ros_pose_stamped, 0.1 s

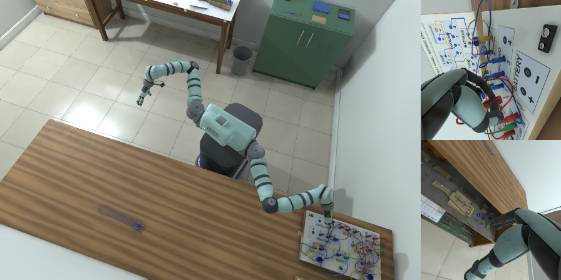R 244 -551 120, -2 -15 -99, 100 -1 -1, 81, tips 13 -10 103, 18 89 104, 3 90 105. L 243 774 83, -21 71 -67, -96 -28 0, 2, tips 15 -28 91, 17 -46 92, 6 -38 52. Base. Camera 831 250 1384, -42 -21 -89, -56 82 7
right_pose: {position: {x: 0.2439, y: -0.5509, z: 0.1202}, orientation: {x: 0.708, y: 0.702, z: -0.059, w: 0.048}}
right_gripper: {position: 0.0806}
right_thumb: {thumb_x: 0.0126, thumb_y: -0.0104, thumb_z: 0.1033}
right_index: {index_x: 0.0178, index_y: 0.0890, index_z: 0.1043}
right_middle: {middle_x: 0.0034, middle_y: 0.0896, middle_z: 0.1053}
left_pose: {position: {x: 0.2434, y: 0.7740, z: 0.0831}, orientation: {x: -0.732, y: 0.546, z: 0.326, w: 0.245}}
left_gripper: {position: 0.0019}
left_thumb: {thumb_x: 0.0146, thumb_y: -0.0277, thumb_z: 0.0908}
left_index: {index_x: 0.0168, index_y: -0.0461, index_z: 0.0924}
left_middle: {middle_x: 0.0056, middle_y: -0.0383, middle_z: 0.0520}
base: {forward: 0.0000, left: 0.0000, turn_left: 0.000}

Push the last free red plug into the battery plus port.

right_pose: {position: {x: 0.2440, y: -0.5508, z: 0.1202}, orientation: {x: 0.708, y: 0.702, z: -0.059, w: 0.049}}
left_pose: {position: {x: 0.2435, y: 0.7740, z: 0.0829}, orientation: {x: -0.733, y: 0.546, z: 0.325, w: 0.244}}
left_gripper: {position: 0.0000}
left_thumb: {thumb_x: 0.0158, thumb_y: -0.0379, thumb_z: 0.0847}
left_index: {index_x: 0.0175, index_y: -0.0351, index_z: 0.0853}
left_middle: {middle_x: 0.0056, middle_y: -0.0385, middle_z: 0.0517}
base: {forward: -0.0002, left: 0.0000, turn_left: 0.000}
